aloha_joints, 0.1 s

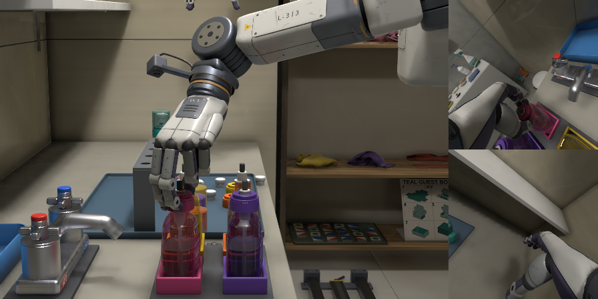R joints 83 50 -50 105 -115 100 -137, 569 -258 393, 0 0 -100, 100 0 0, 96, tips 15 -12 123, 21 106 124, 4 106 125, -13 107 122, -28 104 102. L joints 79 86 -94 103 48 -79 99, 458 584 131, 0 0 -100, -29 -96 0, 30, tips 15 -24 124, 25 -68 125, 5 -68 125, -10 -42 56, -22 -42 51. Torso joints 717. Base. Camera 244 1483 377, 16 -97 -19, -99 -17 0
[1.374, 1.496, -1.639, 1.794, 0.835, -1.383, 1.735, 0.31, 0.015, -0.024, 0.124, 0.025, -0.068, 0.125, 0.005, -0.068, 0.125, -0.010, -0.042, 0.056, -0.022, -0.042, 0.051, 1.452, 0.877, -0.867, 1.838, -2.000, 1.747, -2.388, 1.00, 0.015, -0.012, 0.123, 0.021, 0.106, 0.124, 0.004, 0.106, 0.125, -0.013, 0.107, 0.122, -0.028, 0.104, 0.102, 0.717, 0.000, 0.000, 0.000]

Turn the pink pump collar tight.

[1.338, 1.623, -1.633, 1.827, 0.864, -1.015, 1.289, 0.15, 0.018, -0.055, 0.113, 0.022, -0.052, 0.120, 0.005, -0.053, 0.119, -0.010, -0.042, 0.056, -0.022, -0.042, 0.051, 1.453, 0.874, -0.868, 1.836, -2.002, 1.748, -2.388, 1.00, 0.015, -0.012, 0.123, 0.021, 0.106, 0.124, 0.004, 0.106, 0.125, -0.013, 0.107, 0.122, -0.028, 0.104, 0.102, 0.717, 0.000, 0.000, 0.000]
